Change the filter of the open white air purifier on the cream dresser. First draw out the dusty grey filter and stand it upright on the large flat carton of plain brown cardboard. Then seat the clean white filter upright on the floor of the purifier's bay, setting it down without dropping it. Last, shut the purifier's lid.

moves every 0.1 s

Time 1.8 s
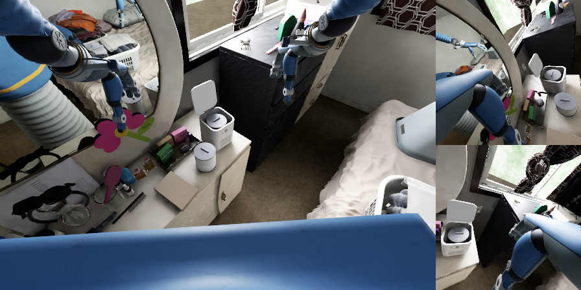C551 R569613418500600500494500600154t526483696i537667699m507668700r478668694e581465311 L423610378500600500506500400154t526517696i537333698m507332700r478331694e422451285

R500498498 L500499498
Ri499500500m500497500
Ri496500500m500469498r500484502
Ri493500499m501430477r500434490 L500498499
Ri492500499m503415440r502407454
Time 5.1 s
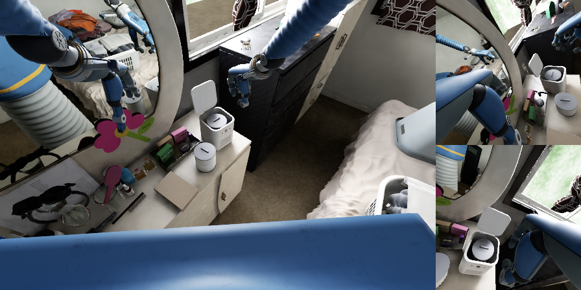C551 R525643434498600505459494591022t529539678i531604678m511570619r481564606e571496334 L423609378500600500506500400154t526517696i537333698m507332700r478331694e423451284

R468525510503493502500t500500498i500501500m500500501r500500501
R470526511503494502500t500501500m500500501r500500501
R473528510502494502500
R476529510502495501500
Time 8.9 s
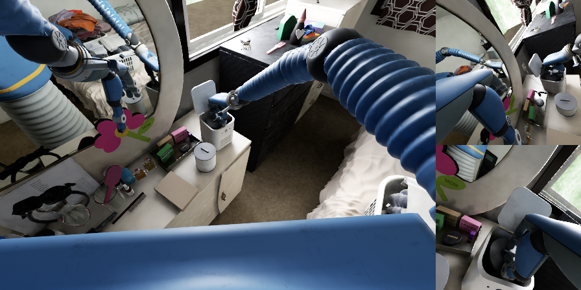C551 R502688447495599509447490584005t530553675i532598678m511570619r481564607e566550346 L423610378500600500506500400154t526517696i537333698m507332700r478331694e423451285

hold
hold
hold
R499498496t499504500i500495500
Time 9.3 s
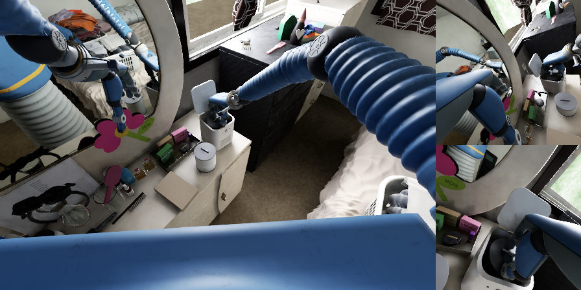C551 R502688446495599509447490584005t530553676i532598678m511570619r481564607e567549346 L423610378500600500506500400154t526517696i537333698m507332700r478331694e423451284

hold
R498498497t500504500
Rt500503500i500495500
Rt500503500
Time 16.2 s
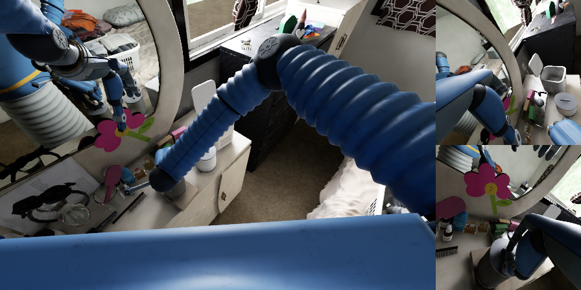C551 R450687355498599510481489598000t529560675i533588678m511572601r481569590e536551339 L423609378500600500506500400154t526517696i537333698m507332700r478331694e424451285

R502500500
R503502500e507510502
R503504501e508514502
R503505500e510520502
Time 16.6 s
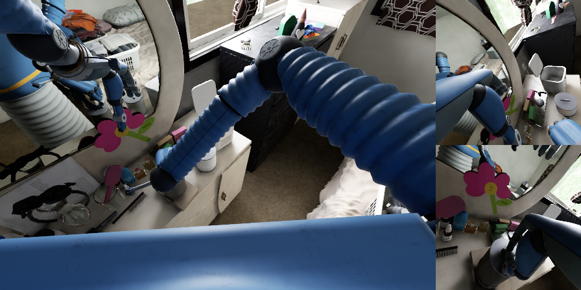C551 R450688355498599510481490598000t529560675i533588678m511572601r481569590e537552340 L423609378500600500506500400154t526517696i537333698m507332700r478331694e424451285

R502506500e510518502
R502506499e507515501
R501507499e504513500
R501506499
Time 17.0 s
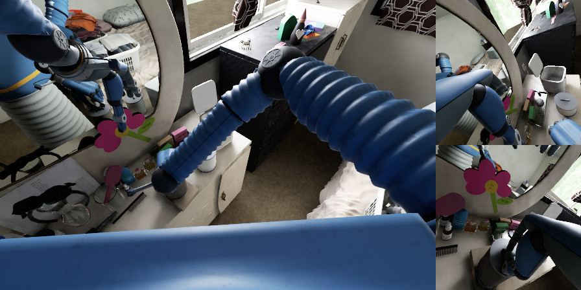C551 R450691355498599510481490598000t529560675i533588678m511572601r481569590e539557340 L423609378500600500506500400154t526517696i537333698m507332700r478331694e424451285

R501506499
R501498499i502492497
hold
hold
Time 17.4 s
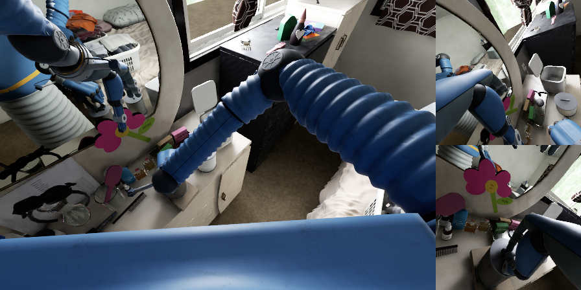C551 R450691356498599510481489598000t529560675i534588678m511572601r481569590e539558340 L423610378500600500506500400154t526517696i537333698m507332700r478331694e424451286

hold
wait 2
Rt502509496
R502499498t501504498i500496498
Rt500499500i500499500
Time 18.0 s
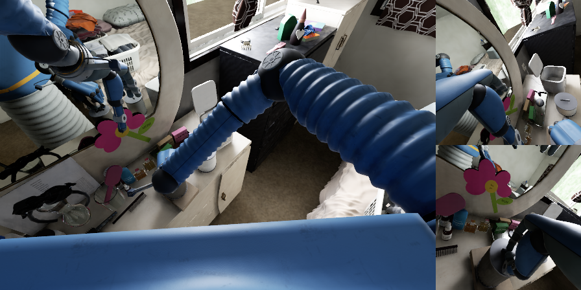C551 R450691356498599510481489598000t530560675i534588678m511572601r481569590e539558340 L423610378500600500506500400154t526517696i537333698m507332700r478331694e424451285

Rt500498500i500502500
Rt500497500i500503500
Rt500497500i500504500
Rt500495500i499506500m500499505r500498505
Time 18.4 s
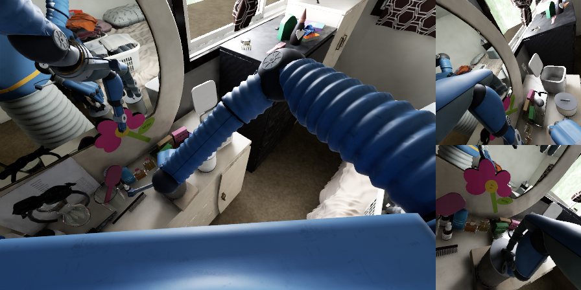C551 R450691355498599510481489598000t529557675i534591679m511572601r481569590e539558340 L423610378500600500506500400154t526517696i537333698m507332700r478331694e424451285

Rt500495501m500499509r500498508
Rt500495501i499503500m500500509r500498508
Rt500496501m500500510r500499509
Rt500496501m500500509r500498508
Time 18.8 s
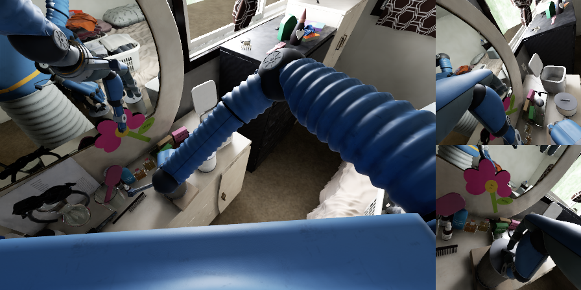C551 R450691355498599510481490598005t529553675i533596679m511571612r481566600e539558340 L423610378500600500506500400154t526517696i537333698m507332700r478331694e424451285

R501498499t500489501i498507500m500500503
R501496499t501488501m500500503r500499503
R501489499t501488501i499506500m500499502
R501481499t500493501m500500503
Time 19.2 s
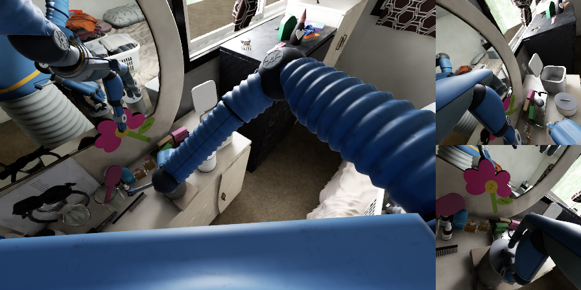C551 R450690355498599510481490598019t530542676i531603679m511570618r482564606e539557340 L423610378500600500506500400154t526517696i537333698m507332700r478331694e424451285

R506473505500504500500t500500501m500500502
R513469513500509500500t499506500
R522474522500515500500t500507500
R529484530500520500500t500505499
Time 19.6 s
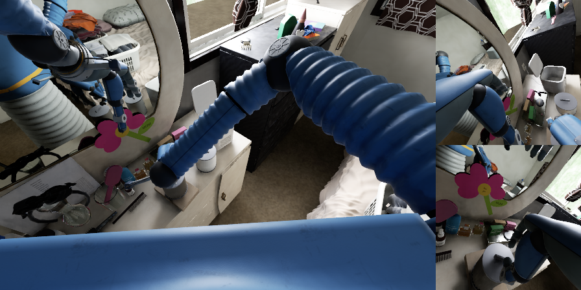C551 R453682358498599511488489599017t529544677i531604679m511570620r482564606e542551341 L423610378500600500506500400154t526517696i537333698m507332700r478331694e424451285

R532493534500522499500e511507503
R534498536500524499500
R535499536500524499500
R534499536500524500500
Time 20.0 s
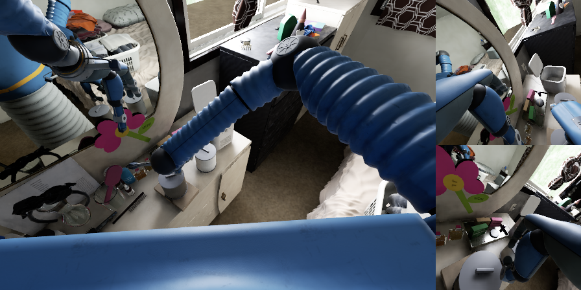C551 R463681369501599510513490599015t530546676i531604679m511570620r482564606e546553342 L423610378500600500506500400154t526517696i537333698m507332700r478331694e424451285

R534499536501524500500
R535499537501524499500
R535499536501524499500
R534499536501524499500
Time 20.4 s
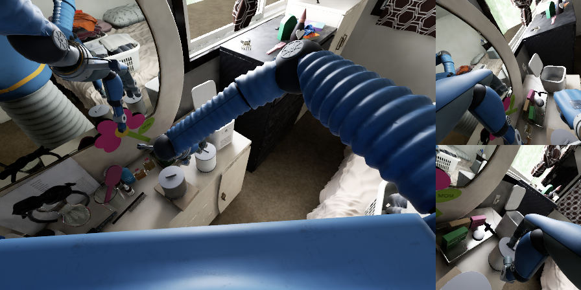C551 R473681381504600509538490592015t530546676i531604679m511570620r482564606e548555343 L423610378500600500506500400154t526517696i537333698m507332700r478331694e424451285

R534502536501523500500
R534506536501523500500
R531516532501520500500
R525526525501517500500
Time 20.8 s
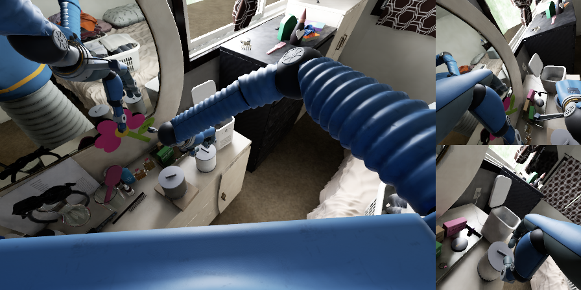C551 R483683392506600508559490580015t530546676i531604679m511570620r482564606e550559343 L423610378500600500506500400154t526517696i537333698m507332700r478331694e424451285

R517530516501511499500
R510528508e490531492
R505519503502502500500
hold
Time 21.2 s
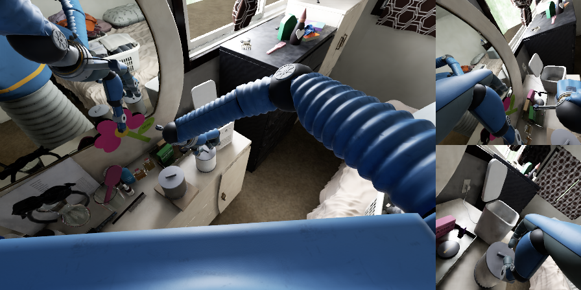C551 R487692396508600506567490573015t530546676i531604679m511570620r482564606e548567341 L423609378500600500506500400154t526517696i537333698m507332700r478331694e424451284

hold
R501500498501500500500
hold
hold
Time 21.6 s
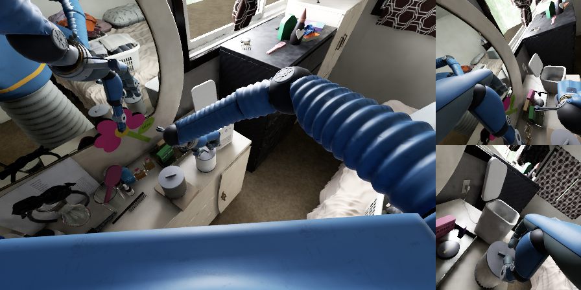C551 R487693396507599508567489573015t530546676i531604679m511570620r482564606e548568341 L423609378500600500506500400154t526517696i537333698m507332700r478331694e423451285

Rt500499500i500499500
R501500499t500503500i501495500
R500502499
R500504500t499504500i500496500
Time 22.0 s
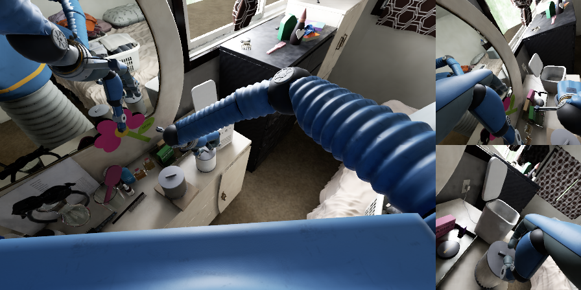C551 R487694396507599508567489573011t530548676i532600679m511570620r482564606e547569340 L423609378500600500506500400154t526517696i537333698m507332700r478331694e423451285

R500505500t500503500
R500506500t500503500
R501506500t500499499i500498499
R501506499t500502499i501495498m500500497r500501497
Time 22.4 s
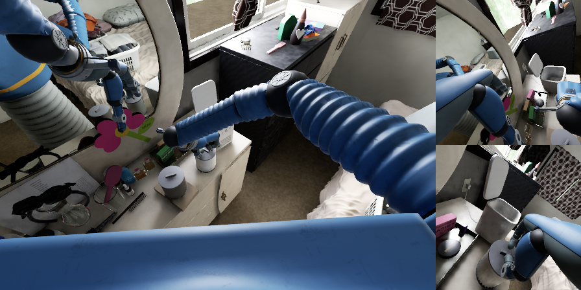C551 R487696397508599508567489573008t530551676i532598679m511570620r482564606e546570340 L423609378500600500506500400154t526517696i537333698m507332700r478331694e423451285

R501506499t500499500i500499500m499500500r500500501
R501506498t500503499i500498499m500500498r500500499
R501507498t500501501i500502501m500500502r500500502
R501507498r500500501
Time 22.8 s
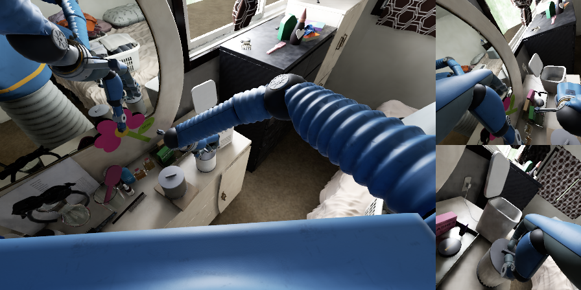C551 R487698397507599508567489573005t530553675i532596678m511570618r482565606e546572339 L423609378500600500506500400154t526517696i537333698m507332700r478331694e423451285

R501498499
R502498499
Rt500498502
hold
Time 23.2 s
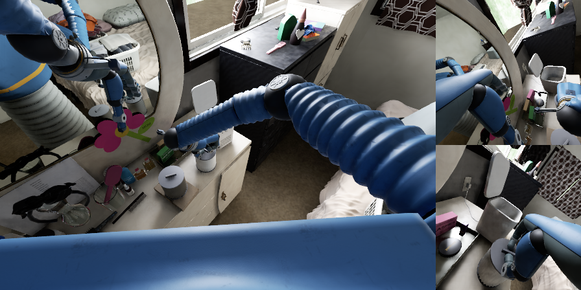C551 R487698397507599508567490573005t529553676i532597679m511570620r482565607e546572339 L423609378500600500506500400154t526517696i537333698m507332700r478331694e423451285

hold
Rt500498501
Rt500500501i499499500
Rt500505500i500495500
hold
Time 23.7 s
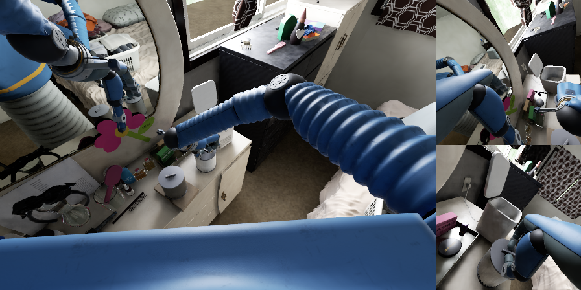C551 R487698397507599508567489573004t529554676i532596679m511570620r482565607e546572339 L423609378500600500506500400154t526517696i537333698m507332700r478331694e423451285

Ri501495500
R502499499t500503500i501495500
Ri500495500
Rt500503500i500495500
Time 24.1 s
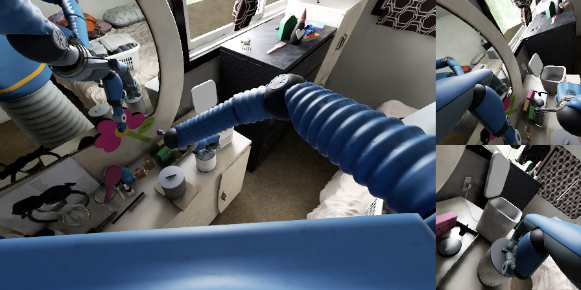C551 R487698397507599508567489573000t529558676i533590679m511570620r482565607e546572339 L423609378500600500506500400154t526517696i537333698m507332700r478331694e423451285

Rt500499500i500499500
Rt501503498i501496497m500500497r500500498
Rt501507496i501492495m500499495r500500495
Rt502510496i502490495m500499495
Ri502491496m500500495r500500495
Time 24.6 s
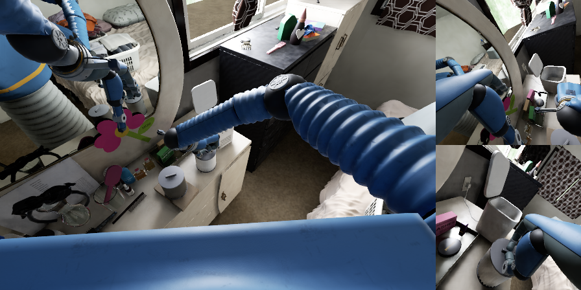C551 R487698397507599508567489573000t530559675i533588678m511570615r482565602e546572339 L423609378500600500506500400154t526517696i537333698m507332700r478331694e423451285

Rt501510497i502491496m500500495r500500495
Rm500500495
Rm500500495r500501496
Rt501509496m500500495r500501496
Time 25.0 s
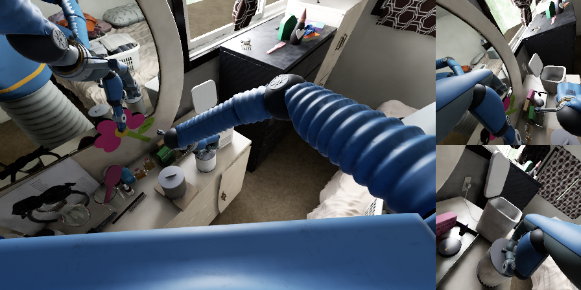C551 R487698397507599508567489573000t530560675i534588678m511570609r482565597e546572339 L423609378500600500506500400154t526517696i537333698m507332700r478331694e423451285

Rm500500495r500501496
Rm500500495r500501496
hold
Rm500502497r500502497
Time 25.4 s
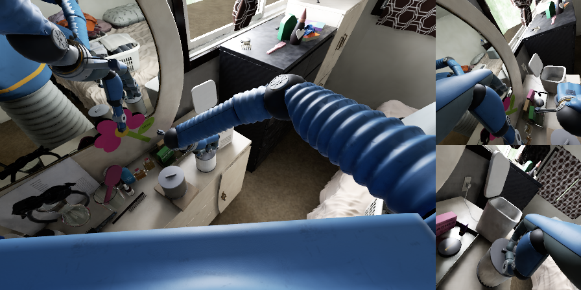C551 R487698397507599508567489573000t530560675i534588678m511570603r481566592e546572339 L423609378500600500506500400154t526517696i537333698m507332700r478331694e423451285

R502499500
hold
hold
hold
R502492499
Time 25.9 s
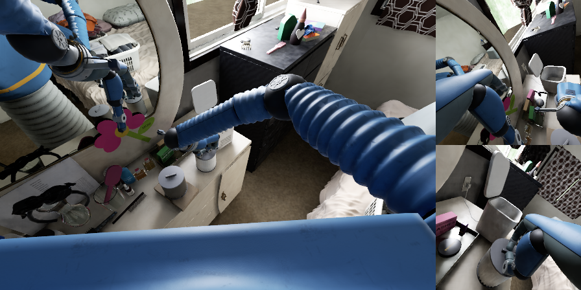C551 R487698397507599508567489573000t530560675i534588678m511572601r481568590e546572339 L423609378500600500506500400154t526517696i537333698m507332700r478331694e423451285

R502484499
R502468499
R501453499
R501440499
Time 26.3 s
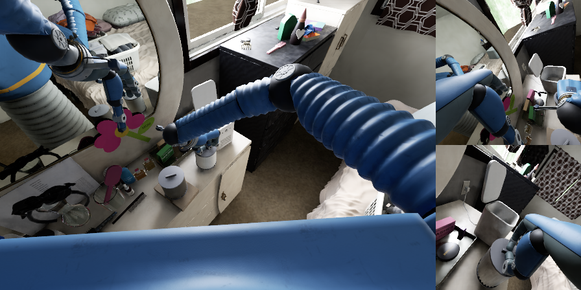C551 R487689397507599509567489573000t530560675i534588678m511572601r481568590e548567341 L423609378500600500506500400154t526517696i537333698m507332700r478331694e423451284

R500433499
R501430499
R501429499e511461506
R502428500
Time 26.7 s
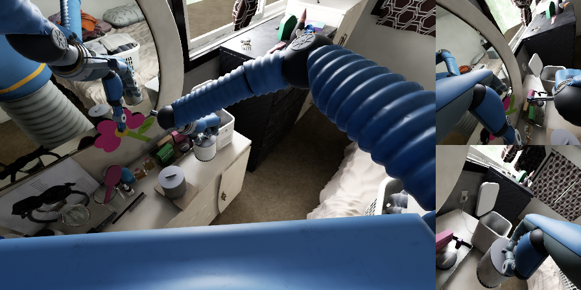C551 R487669397507599509567489573000t530560675i534588678m511572601r481568590e552552344 L423609378500600500506500400154t526517696i537333698m507332700r478331694e423451284

R503429504499499499500
R506432514499496499500
R509438526499492500500
R515451541499488500500
